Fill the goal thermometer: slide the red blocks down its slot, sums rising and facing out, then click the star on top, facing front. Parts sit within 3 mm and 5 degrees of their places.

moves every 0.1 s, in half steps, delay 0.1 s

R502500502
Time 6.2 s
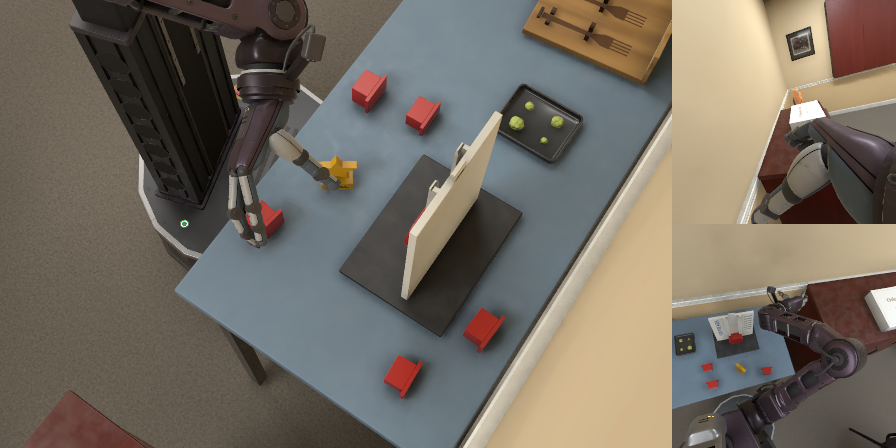C568 R484707339552553433424493436080t513490603i518589604m503590605r489590602l476588586e421656390

B499497503
B495488510
B490475519
B486463528
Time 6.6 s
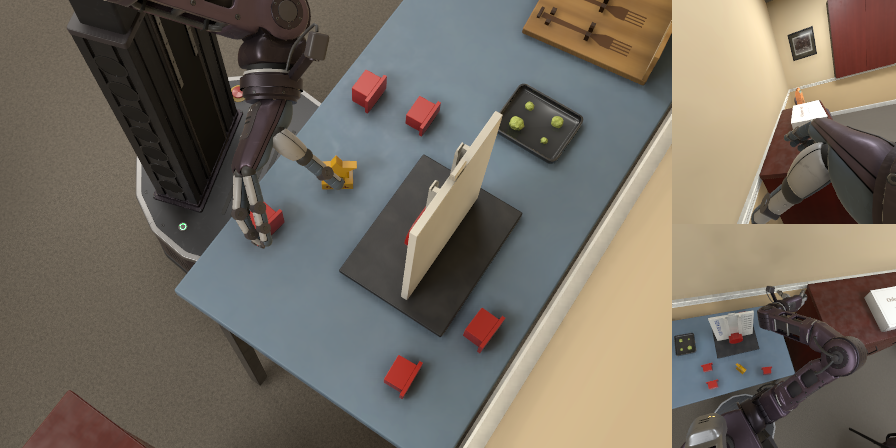C568 R485706337554553434426493434080t513490603i518589604m503590605r489590602l476588586e420656385

B483454536
B480449541
B479446543
B480446542
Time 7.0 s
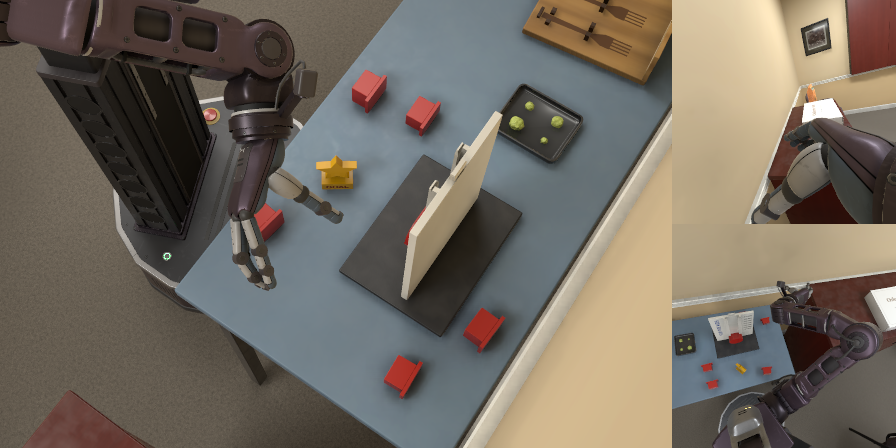C568 R486707325561553441434493426080t513490603i518589604m503590605r489590602l476588586e417656367

R501498504 B482451538
B484457533
B488468526
B492479517
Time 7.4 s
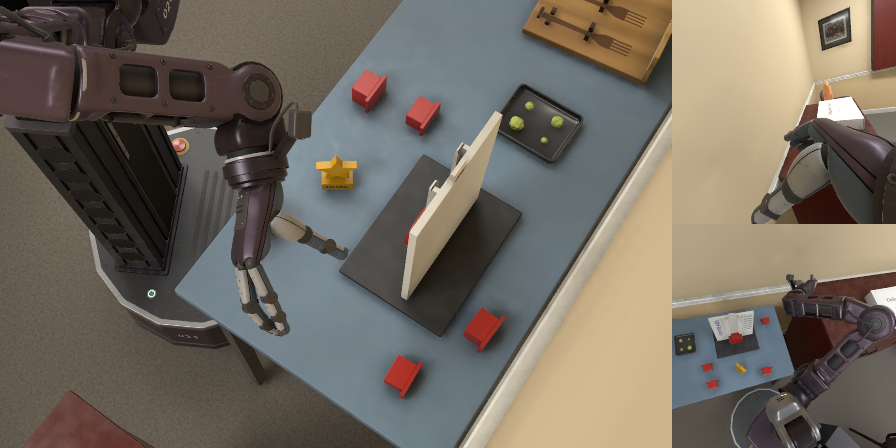C568 R488707316566553447441494420080t513490603i518589604m503590605r489590602l476588586e416656354

hold
hold
hold
B500499501
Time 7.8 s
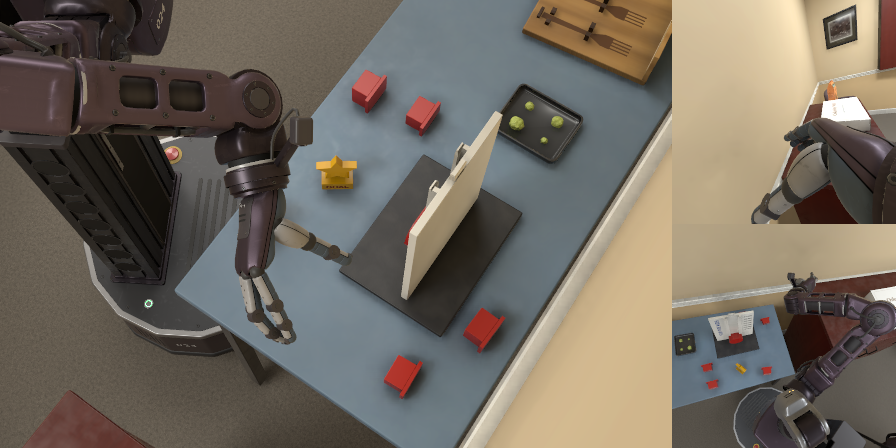C568 R489706316567553448442493419080t513490603i518589604m503590605r489590602l476588586e416656349

Ri501500500r500493501l500499501
Rm501500500r500468497l501483506
Ri502500500m502500500r501447475l505456499
Rr502455458l506448476
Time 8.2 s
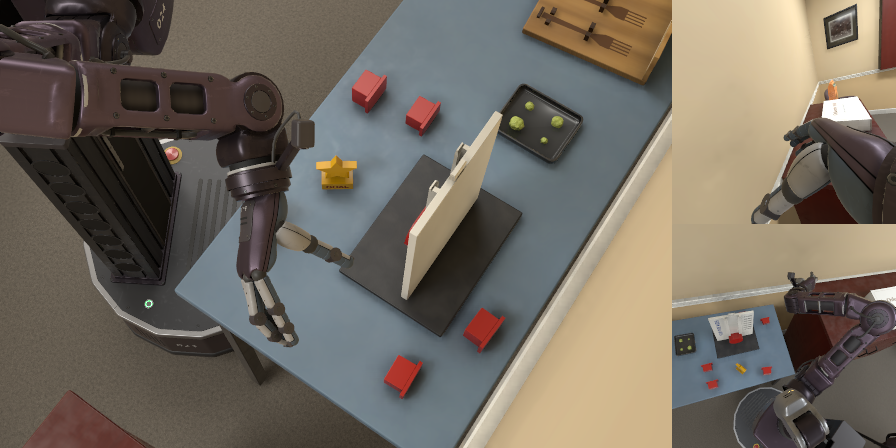C568 R489707315567553448443494418080t513490603i519589604m504590605r490556598l478568592e416656348

Rr501477462l504465460
Rr501496479l501488469
Rr500499494l500501486
Rr500500498l500500495
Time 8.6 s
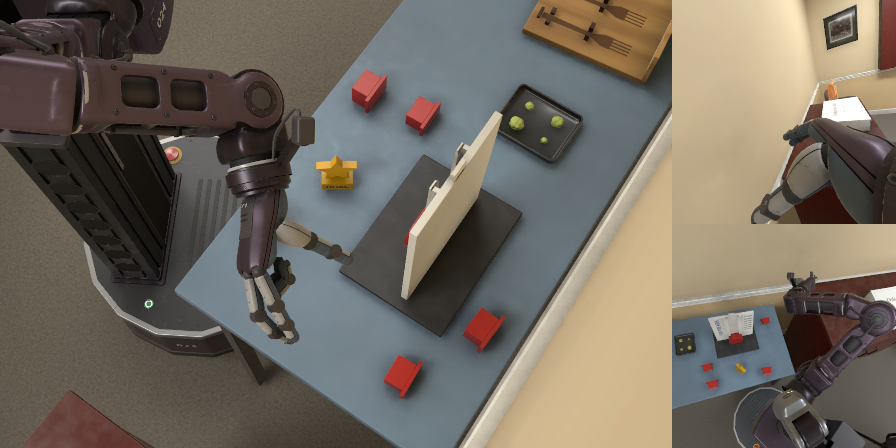C568 R489707315567553448443493418080t513489603i520589604m505590605r491534560l482532554e416656349

R502510502506502499500t500505501i500492501m500495500r500500496l501500497
R502532498517504495500e506510487
R505560495530508490500m500495500e515512484
R507584493543514486500t500505500m500495500e517526470
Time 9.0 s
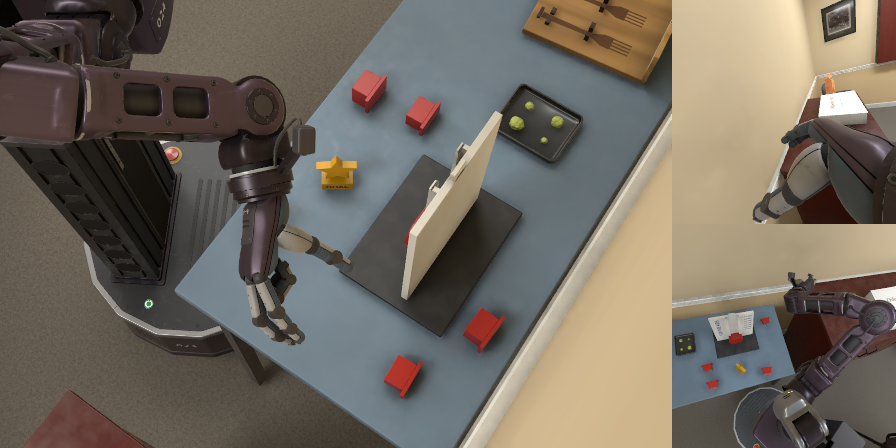C568 R490713314568556452440504420076t513494604i520581605m505585605r491533556l482533551e417657347

R513600496553518482500t500507501i500498500m500498500l500500499e516546450
R514608498560520479500t500518502i500491501m500492500r500500498l500500498e510562435
R516610502562522477500t500501500i500501500m500498500r500501500l500501500e506572432
R517610509562526477500t500496499i500503500l500500501
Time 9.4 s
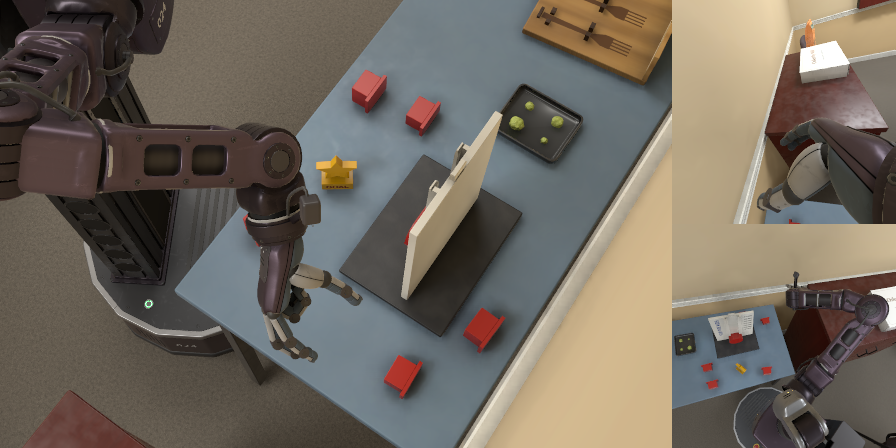C568 R492731314570562464434537434060t513505606i520576606m505579605r491533555l482533549e420665339

R520608513564528475500m500502500r500500501l500500501
R524604514564530475500
R524600514562534475500e494610446
R524600514562536477500
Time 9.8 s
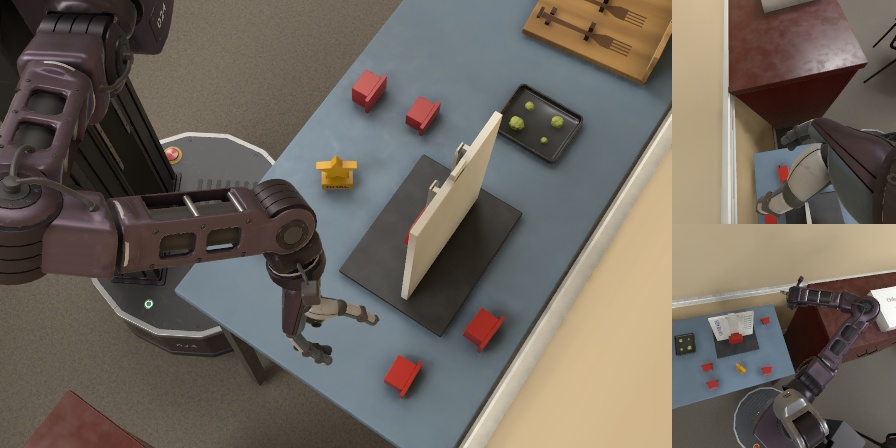C568 R497753316575563478433569472069t513498604i520581606m505580605r492534556l482533550e420682326

R526596516560536477500
R526594516560536477500
R528592518560538477500
R528590516558540478500
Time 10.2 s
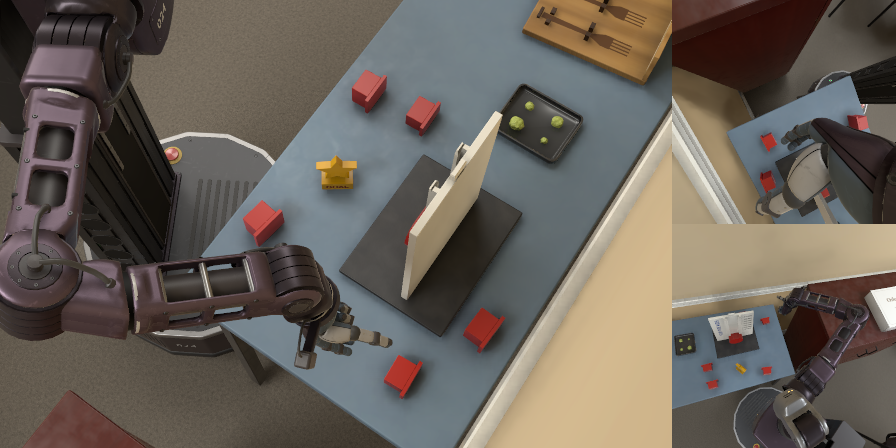C568 R503775319580558484447580528070t513498604i520581606m505580605r492534556l482533550e419709318

R528588516556544478500
R526588516556544480500
R524586516556546480500
R524582516554548480500
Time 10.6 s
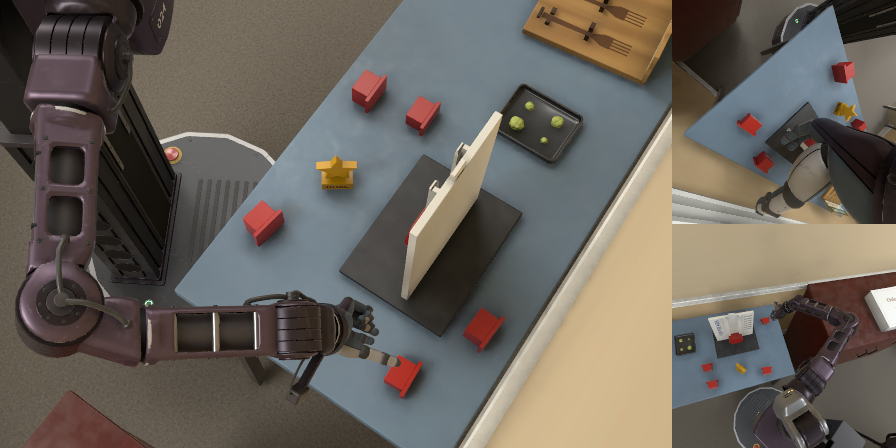C568 R508793322582553481473566570070t513498604i520581606m505580605r492534556l482533550e419726318

R522580515551550482500
R522578514551552484500
R519578511549554485500
R515578510548554487500
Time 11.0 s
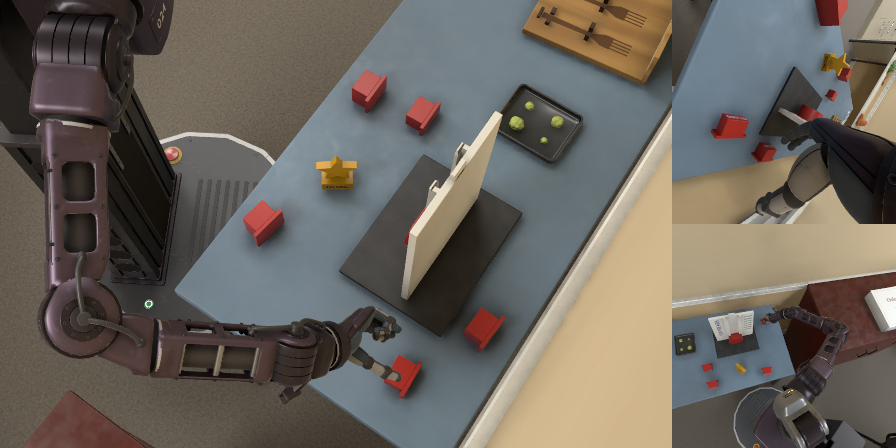C568 R512809324580553471509537592070t513498604i520581606m505580605r492534556l482533550e419745322

R511578508546554489500
R507578505544552493500
R503570505537546496500
R501552504527534496500
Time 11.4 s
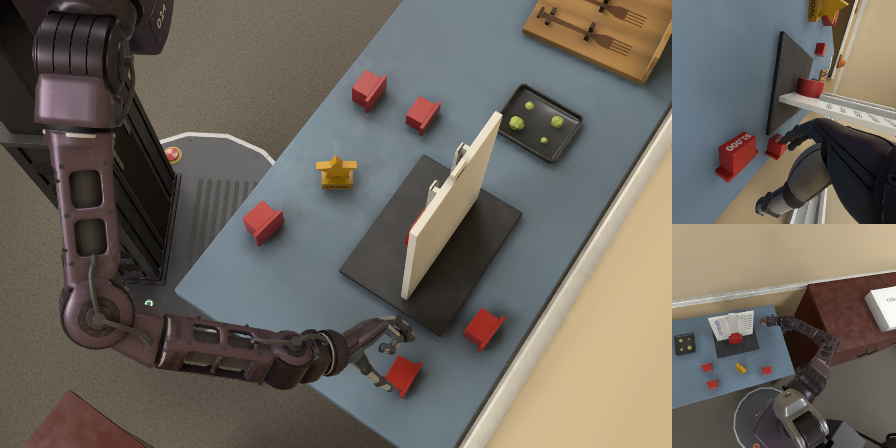C568 R514823324572558461541510591070t513498604i520581606m505580605r492534556l482533550e418759329

R499532504516522498500
R500514502
R500502500502502500500
hold
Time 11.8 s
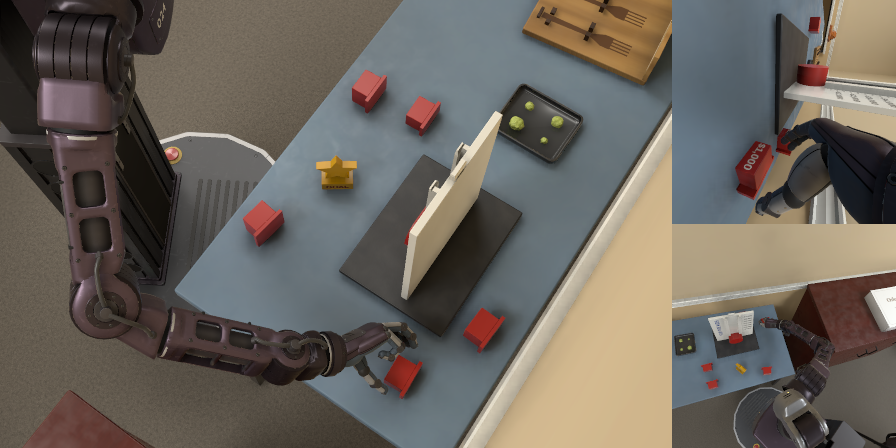C568 R513829324567562459553500585070t513498604i520581606m505580605r492534556l482533550e417767335

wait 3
R501498504
R501496504
hold
hold
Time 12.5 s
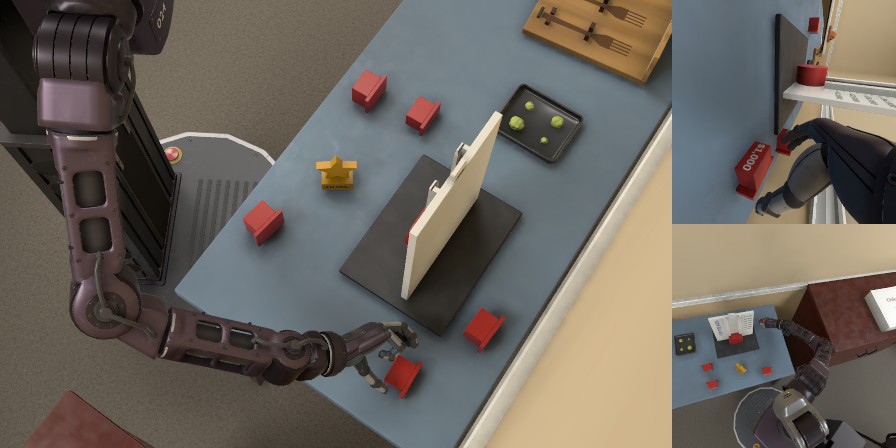C568 R514829325567562459552500585070t513498604i520581606m505580605r492534556l482533550e417767335

hold
R498514502t500506500i500496500m500495500
R498528502
R500534502500502500500t500506500m500495500
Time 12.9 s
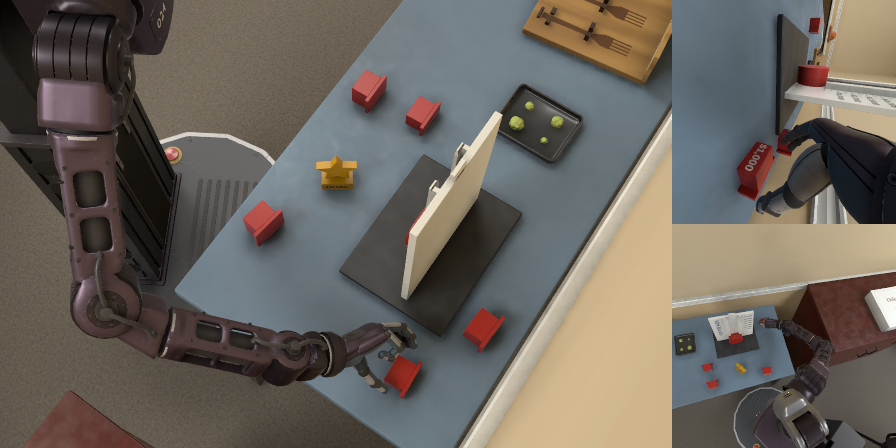C568 R513831325567562459552500585065t513501604i520579606m505578605r492534556l482533550e418767335

R500530500t500505500i500497500m500495500
Rt500505500i500496500m500495500
R500506502t500505500m500495500
Rt500505500i500497500m500495500
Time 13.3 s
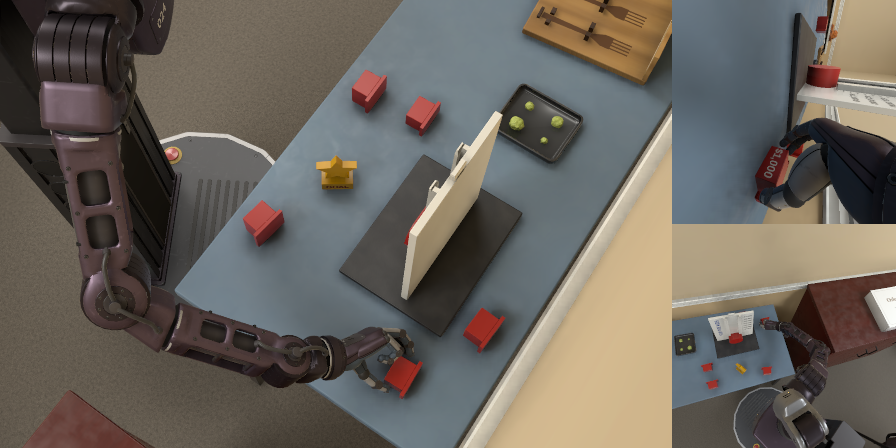C568 R513836325567562458553500585052t513508604i520574606m505571605r492534556l482533550e419772339

Rt500505500i500496500m500495500
Rt500505500m500495500
Ri500496500m500495500
Rt500499500i500496500m500500499
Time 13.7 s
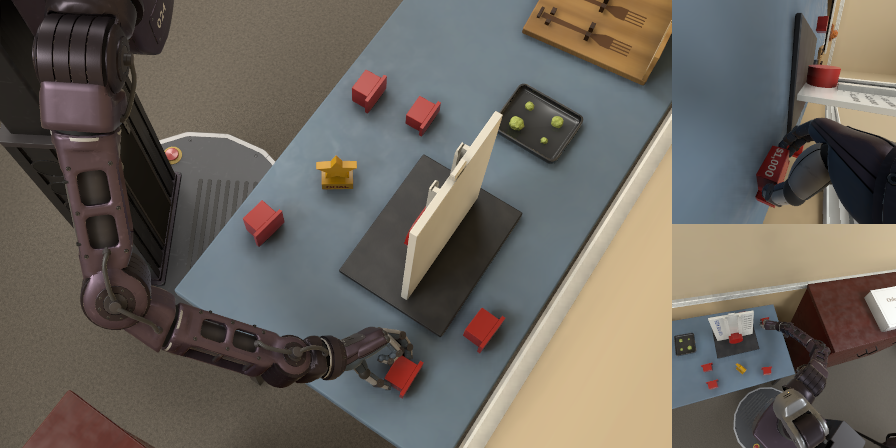C568 R513836325567562458553500585045t513511604i520570606m505567606r492534556l482533550e419772340

Ri500496500
Ri500495500m500501500
Ri500495500
Rt500505500i500498500m500498500
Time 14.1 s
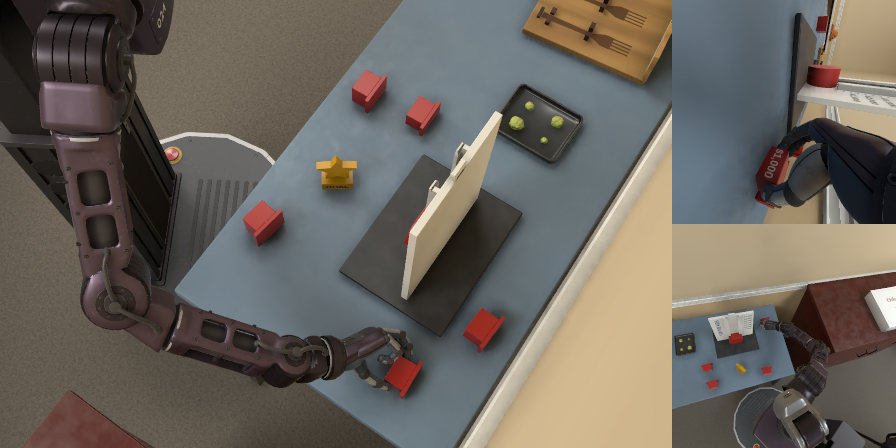C568 R513836325567562458553500585045t513509604i520566606m505568605r492534556l482533550e419772340

Rt501516498i500495499m500493499r500500498l500500498
Rt502525495i499491498m500489497l501500498
R500494502t502525495i499488498r500500497
R500474502t502525495i499486498m500488497l501501498
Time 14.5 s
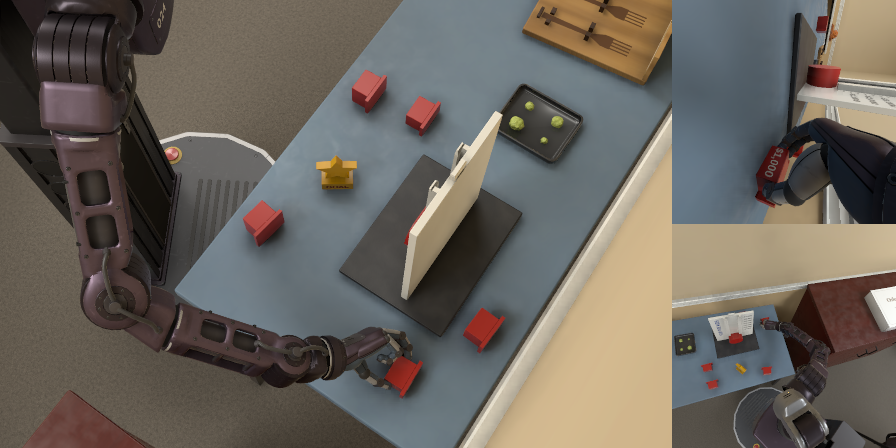C568 R513835325567562458553500585041t513513604i520566605m505566605r492534554l482533548e419772339

R500450502i499485497r500500498l501500498
R495440509r500500498l500500498
R486444524t501525494i498486497r500500498l500500498
R472456552502502502500
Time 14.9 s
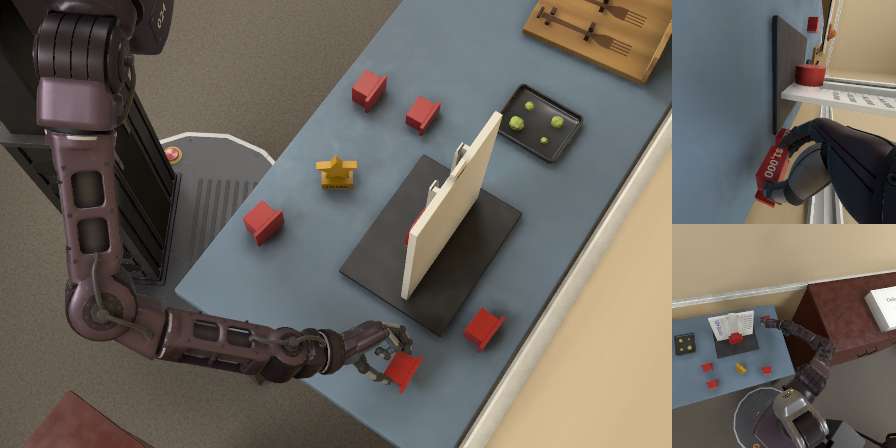C568 R512827325566562458553500585040t513512605i520565605m506566605r492533552l482533546e417766334

R460468579502504502500t502525494r500500498l500500498
R454476600504504503500
R459478609506504503500
R471472613508504503500r500501498l500501499
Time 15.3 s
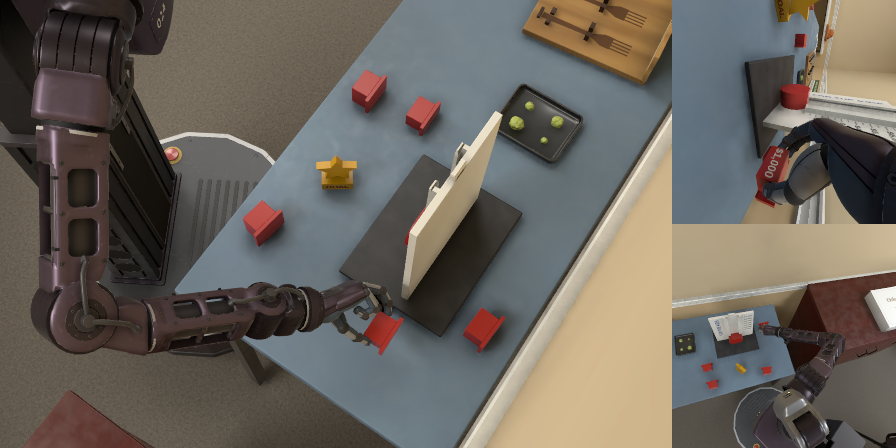C568 R503820344564564458556499583040t513512605i520565605m506566605r492533549l482533544e414750325

R487468613510504503500
R505460612510502503500
R524456609510500502500e543520509
R541454601510498502500
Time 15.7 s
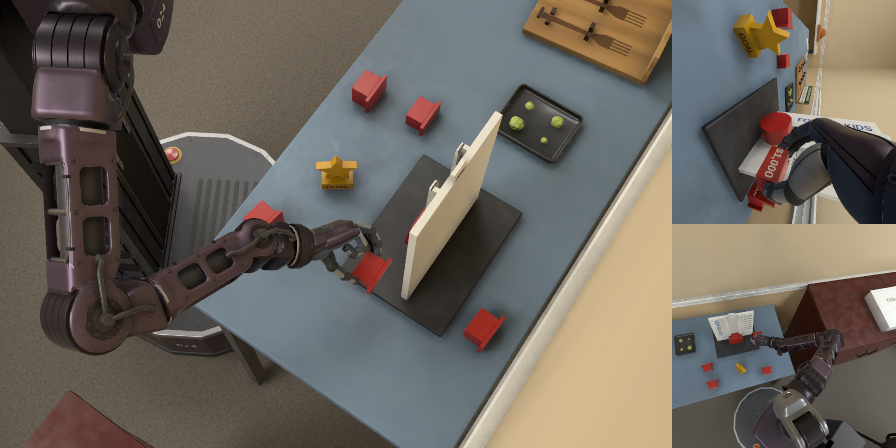C568 R503813366562568460558495582040t513512605i520565605m506566605r492534548l482534543e420751325

R554452597510498503500
R567452589507496505500
R572450582505496505500
R568438569
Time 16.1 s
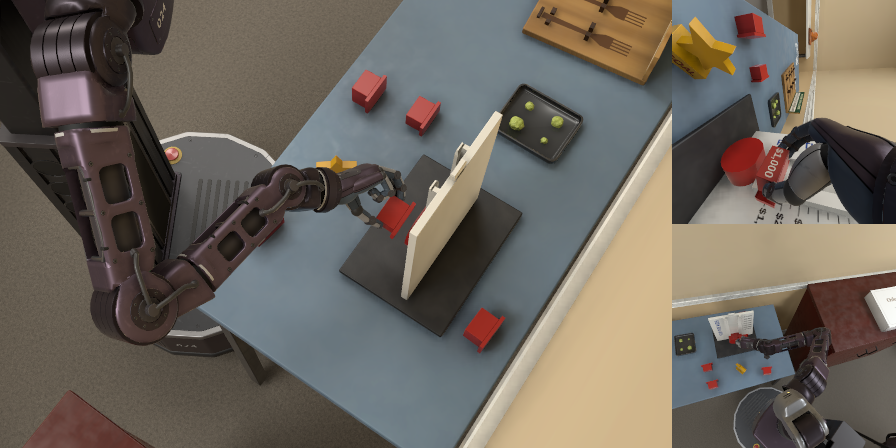C568 R515804384560572465556493582040t513512605i520565605m506566605r492534548l482534543e435758330

R552424557500500502500
R525406538494500499500
R500392524491500495500
R480386509489500492500
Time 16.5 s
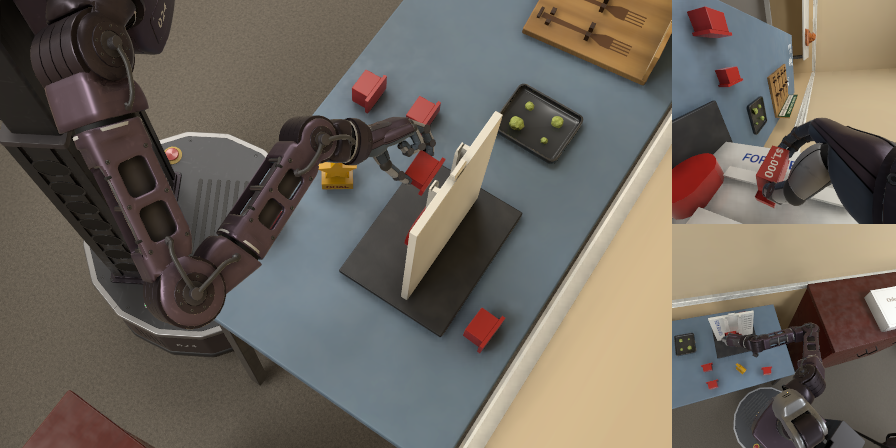C568 R522786393561570463556495583040t513512605i520565605m506566605r492534548l482534543e446756334

R470388499487502492500
R471394492487502492500e519452485
R482404487489502492500e518450487
R497428481491502495500
